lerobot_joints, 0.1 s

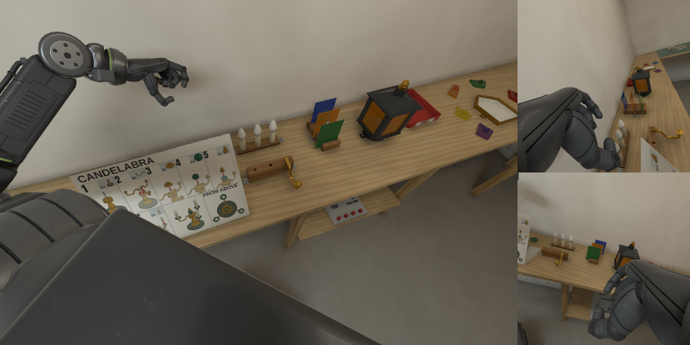R joints 65 92 -64 101 127 -65 -21, 423 -379 1202, -21 36 -91, 86 50 0, 13, tips 14 21 91, 14 58 92, 6 36 62, -8 34 56, -18 32 51. L joints -28 63 45 117 99 -61 1, 423 380 1206, 16 -46 -88, -95 17 -26, 20, tips 13 -17 90, 14 -62 91, 5 -36 63, -8 -34 55, -18 -33 50. Torso joints 885. Base. Head 26 57. Camera 115 30 1542, 49 23 -84, 43 -90 0
{"right_j1.pos": 65.2, "right_j2.pos": 92.1, "right_j3.pos": -63.7, "right_j4.pos": 100.8, "right_j5.pos": 127.0, "right_j6.pos": -65.0, "right_j7.pos": -20.7, "right_grip.pos": 16, "right_thumb_x.pos": 14.5, "right_thumb_y.pos": 21.2, "right_thumb_z.pos": 90.6, "right_index_x.pos": 14.3, "right_index_y.pos": 57.5, "right_index_z.pos": 91.5, "right_middle_x.pos": 5.7, "right_middle_y.pos": 36.2, "right_middle_z.pos": 62.0, "right_ring_x.pos": -8.1, "right_ring_y.pos": 34.0, "right_ring_z.pos": 55.5, "right_little_x.pos": -17.8, "right_little_y.pos": 32.4, "right_little_z.pos": 50.6, "left_j1.pos": -28.3, "left_j2.pos": 63.0, "left_j3.pos": 45.1, "left_j4.pos": 116.7, "left_j5.pos": 99.4, "left_j6.pos": -60.7, "left_j7.pos": 0.7, "left_grip.pos": 24, "left_thumb_x.pos": 13.4, "left_thumb_y.pos": -16.9, "left_thumb_z.pos": 90.5, "left_index_x.pos": 13.9, "left_index_y.pos": -61.7, "left_index_z.pos": 91.2, "left_middle_x.pos": 4.9, "left_middle_y.pos": -36.3, "left_middle_z.pos": 62.5, "left_ring_x.pos": -8.0, "left_ring_y.pos": -33.6, "left_ring_z.pos": 55.4, "left_little_x.pos": -17.9, "left_little_y.pos": -33.1, "left_little_z.pos": 50.0, "t1.pos": 885.2, "forward.pos": 0.0, "left.pos": 0.0, "turn_left.pos": 0.0, "pan.pos": 25.7, "tilt.pos": 57.2}

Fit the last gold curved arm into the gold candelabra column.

{"right_j1.pos": 65.2, "right_j2.pos": 91.9, "right_j3.pos": -63.7, "right_j4.pos": 100.7, "right_j5.pos": 126.9, "right_j6.pos": -65.1, "right_j7.pos": -20.6, "right_grip.pos": 16, "right_thumb_x.pos": 14.4, "right_thumb_y.pos": 21.1, "right_thumb_z.pos": 90.6, "right_index_x.pos": 14.3, "right_index_y.pos": 57.5, "right_index_z.pos": 91.5, "right_middle_x.pos": 5.7, "right_middle_y.pos": 36.2, "right_middle_z.pos": 62.1, "right_ring_x.pos": -8.2, "right_ring_y.pos": 33.7, "right_ring_z.pos": 56.2, "right_little_x.pos": -17.8, "right_little_y.pos": 32.6, "right_little_z.pos": 50.5, "left_j1.pos": -28.3, "left_j2.pos": 63.2, "left_j3.pos": 44.9, "left_j4.pos": 116.5, "left_j5.pos": 99.4, "left_j6.pos": -60.6, "left_j7.pos": 0.7, "left_grip.pos": 25, "left_thumb_x.pos": 13.4, "left_thumb_y.pos": -17.2, "left_thumb_z.pos": 91.0, "left_index_x.pos": 13.8, "left_index_y.pos": -62.1, "left_index_z.pos": 91.7, "left_middle_x.pos": 4.7, "left_middle_y.pos": -37.0, "left_middle_z.pos": 62.2, "left_ring_x.pos": -8.0, "left_ring_y.pos": -33.6, "left_ring_z.pos": 55.4, "left_little_x.pos": -17.8, "left_little_y.pos": -33.1, "left_little_z.pos": 50.1, "t1.pos": 885.2, "forward.pos": 1.2, "left.pos": -0.1, "turn_left.pos": 0.6, "pan.pos": 25.6, "tilt.pos": 57.2}
